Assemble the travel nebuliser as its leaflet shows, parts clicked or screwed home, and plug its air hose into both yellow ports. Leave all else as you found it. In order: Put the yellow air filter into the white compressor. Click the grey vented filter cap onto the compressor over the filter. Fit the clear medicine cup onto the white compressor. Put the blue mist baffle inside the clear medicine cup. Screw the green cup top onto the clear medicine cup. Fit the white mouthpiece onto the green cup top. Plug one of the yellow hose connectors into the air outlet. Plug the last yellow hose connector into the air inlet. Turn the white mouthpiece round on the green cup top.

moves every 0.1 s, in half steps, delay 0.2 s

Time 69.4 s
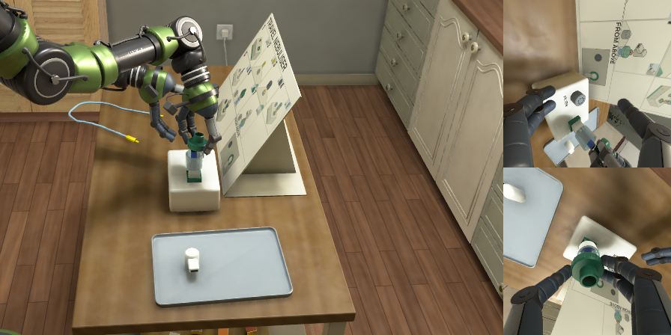C536 R480699548498600505423496564037t500472645i512527646m488525646e411631489 L471707580565575486575434500090t500554646i512446646m488447646e353632559

R493498496515410500500 L500538500
R493498496514410502500 L499532498506496502500
R492498498514412502500 L497522495
R494500498513414499500 L497512497
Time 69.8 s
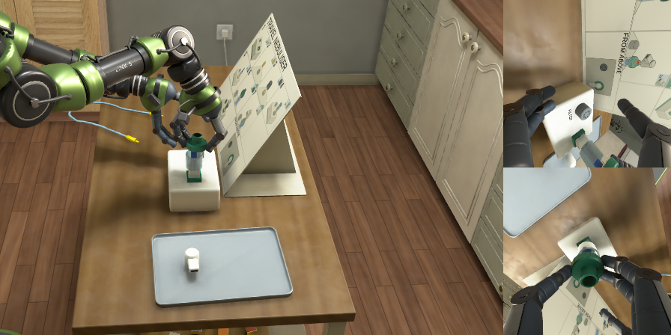C536 R479699548494599510402492518037t500472645i512527646m488525646e406635481 L472714582565575492576434501090t500554646i512446646m488447646e360628561

R494500498513422499500 L497506497
R495500497511434499500
R497498497508450500500
R497498497504466499500
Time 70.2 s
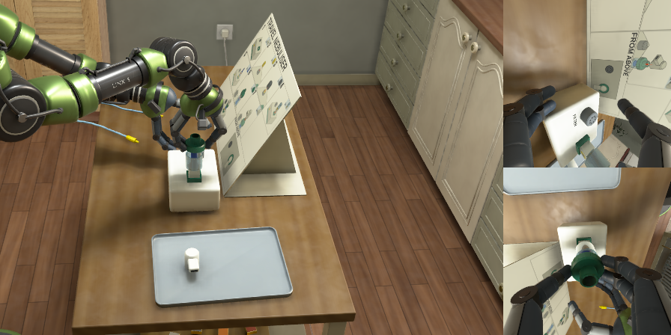C536 R478699548487598512405491471037t500472645i512527646m488525646e405637476 L472716581565576493576435500090t500554646i512446646m488447646e363627562

hold
R498498499502492501500
Rt500520494m500488497
hold
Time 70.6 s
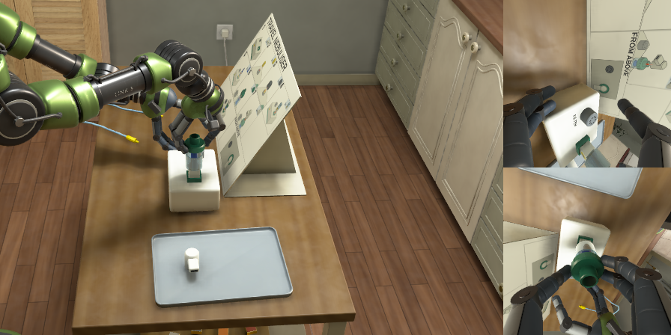C536 R478699548485598512412493453037t500472645i512527646m488525646e405637475 L472717581565576493576435500090t500554646i512446646m488447646e363626562

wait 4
R496498499
hold
hold
hold
R498502499496500499500
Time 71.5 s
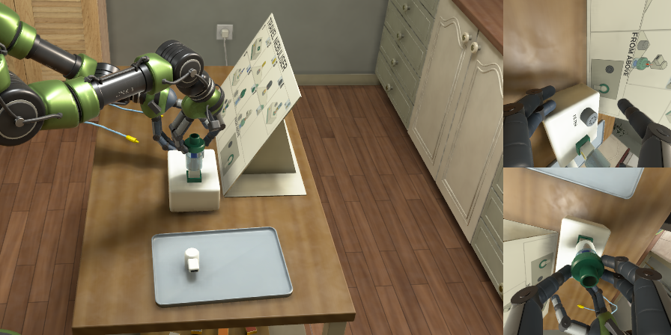C536 R477699548485598513412492453037t500472645i512527646m488526646e405637475 L472717581565576493576435500090t500554646i512446646m488447646e363626562

R496508499494500498500
R498514499
R498516499
R499516498
R499514498
